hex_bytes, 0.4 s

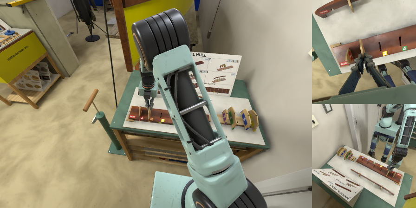R -39 658 502, 0 100 0, 99 0 -15, 5. Base. Head 9 52. Camera 773, 0 78 62, 100 0 0

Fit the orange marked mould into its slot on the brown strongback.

7FD7FD8C1800800800FFF800800800800800
